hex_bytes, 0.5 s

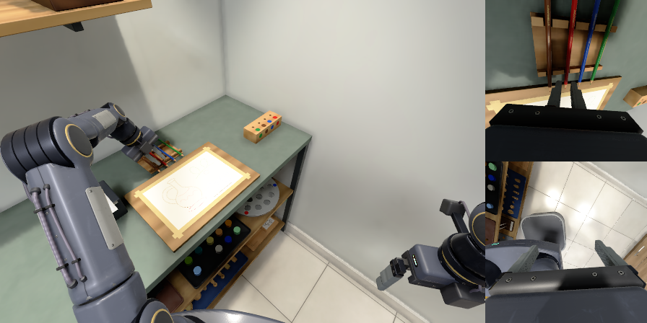R 320 462 127, 0 100 0, 98 0 -20, 110. L -301 578 588, 37 91 17, 59 -37 72, 16. Base. Camera 627, 0 71 71, 100 0 0

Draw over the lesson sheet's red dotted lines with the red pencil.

8008008008008008000007FE7FE93D800800800D99800800800
